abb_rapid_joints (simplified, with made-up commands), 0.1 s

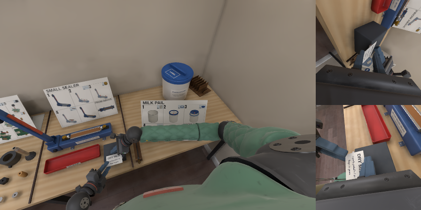R joints 29 31 -74 113 -132 46 -17, 492 127 90, 6 72 -69, 100 -8 1, 0. L joints -37 16 -6 128 -136 33 66, 420 169 90, 72 -50 -47, 53 -4 85, 26. Torso joints 924. Base. Head -20 50. Camera 125 -26 879, 60 -22 -77, -34 -94 0
T_ROB_R: MoveAbsJ [29.0,31.4,-73.6,112.9,-131.6,46.0,-17.4], v10, fine, tool0;
T_ROB_R: g_MoveTo 0.0;
T_ROB_L: MoveAbsJ [-37.4,16.2,-5.6,128.0,-136.4,33.2,65.9], v10, fine, tool0;
T_ROB_L: g_MoveTo 26.0;
Set_torso [923.9];
Set_base [0.0,0.0,0.0];
Set_head [-20.0,50.0];

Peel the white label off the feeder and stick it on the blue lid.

T_ROB_R: MoveAbsJ [29.0,31.1,-74.0,112.2,-132.0,46.5,-17.2], v60, fine, tool0;
T_ROB_L: MoveAbsJ [-37.2,16.1,-5.6,128.0,-136.5,33.4,66.0], v20, fine, tool0;
T_ROB_L: g_MoveTo 0.0;
Set_torso [923.1];
Set_base [-0.1,0.0,0.0];
